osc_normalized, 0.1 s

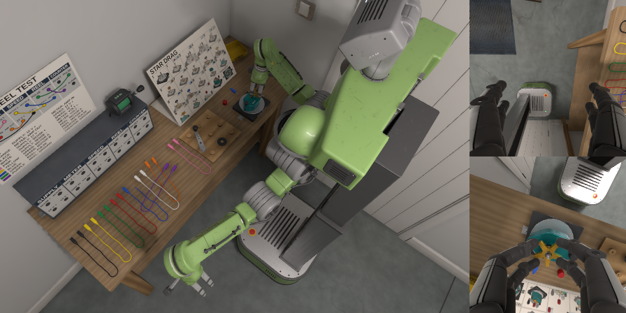R 453 -223 117, 1 0 -100, -34 94 0, 26, tips 18 -21 146, 18 21 147, -18 21 147, -18 -22 146. L 151 567 190, 1 -1 -100, 100 0 1, 126, tips 18 74 147, 18 -74 147, -18 -74 147, -18 74 147. Base. Camera -26 639 1309, 26 -39 -88, -79 -62 4

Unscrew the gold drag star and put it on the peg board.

[0.003, 0.019, 0.001, -0.010, -0.003, -0.333, 0.58, 0.000, 0.000, 0.000, 0.000, 0.000, 0.000, 0.000, 0.000, 0.000, 0.000, 0.000, 0.000, 0.000, 0.000, 0.000, 0.000, 0.000, 0.000, -1.00, 0.000, 0.000, 0.000, 0.000, 0.000, 0.000, 0.000, 0.000, 0.000, 0.000, 0.000, 0.000, 0.000, 0.000, 0.000]
